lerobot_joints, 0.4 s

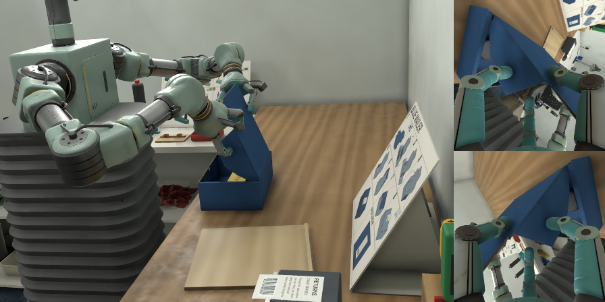R joints 66 52 -61 118 -105 67 11, 484 -97 198, 22 73 -65, -80 -25 -55, 62, tips 0 -40 147, 32 19 146, -34 19 147. L joints 64 52 -56 117 -106 70 8, 484 104 199, 21 -73 -65, 79 -26 55, 62, tips 0 40 146, 32 -19 147, -34 -19 147. Torso joints 344. Base. Camera 759 -1398 583, -20 93 -30, 98 18 -9
{"right_j1.pos": 66.5, "right_j2.pos": 52.3, "right_j3.pos": -60.9, "right_j4.pos": 117.9, "right_j5.pos": -105.3, "right_j6.pos": 66.6, "right_j7.pos": 11.0, "right_grip.pos": 43, "right_thumb_x.pos": 0.0, "right_thumb_y.pos": -39.9, "right_thumb_z.pos": 146.6, "right_index_x.pos": 32.4, "right_index_y.pos": 18.9, "right_index_z.pos": 146.1, "right_middle_x.pos": -34.3, "right_middle_y.pos": 19.3, "right_middle_z.pos": 146.7, "left_j1.pos": 63.5, "left_j2.pos": 52.1, "left_j3.pos": -56.5, "left_j4.pos": 117.2, "left_j5.pos": -105.7, "left_j6.pos": 70.1, "left_j7.pos": 7.8, "left_grip.pos": 44, "left_thumb_x.pos": 0.0, "left_thumb_y.pos": 40.1, "left_thumb_z.pos": 146.3, "left_index_x.pos": 32.5, "left_index_y.pos": -19.2, "left_index_z.pos": 146.7, "left_middle_x.pos": -33.9, "left_middle_y.pos": -19.2, "left_middle_z.pos": 146.7, "t1.pos": 344.3, "forward.pos": 0.0, "left.pos": 0.0, "turn_left.pos": 0.0}

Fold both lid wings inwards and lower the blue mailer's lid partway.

{"right_j1.pos": 58.2, "right_j2.pos": 56.0, "right_j3.pos": -59.9, "right_j4.pos": 120.2, "right_j5.pos": -98.8, "right_j6.pos": 58.6, "right_j7.pos": -8.7, "right_grip.pos": 42, "right_thumb_x.pos": 0.0, "right_thumb_y.pos": -38.1, "right_thumb_z.pos": 146.0, "right_index_x.pos": 30.7, "right_index_y.pos": 17.0, "right_index_z.pos": 146.0, "right_middle_x.pos": -34.9, "right_middle_y.pos": 18.7, "right_middle_z.pos": 146.7, "left_j1.pos": 55.1, "left_j2.pos": 55.7, "left_j3.pos": -55.3, "left_j4.pos": 119.5, "left_j5.pos": -99.4, "left_j6.pos": 62.3, "left_j7.pos": -11.3, "left_grip.pos": 41, "left_thumb_x.pos": 0.0, "left_thumb_y.pos": 38.0, "left_thumb_z.pos": 146.1, "left_index_x.pos": 30.8, "left_index_y.pos": -17.3, "left_index_z.pos": 146.0, "left_middle_x.pos": -33.7, "left_middle_y.pos": -19.2, "left_middle_z.pos": 146.7, "t1.pos": 344.2, "forward.pos": 0.1, "left.pos": -0.2, "turn_left.pos": 0.0}
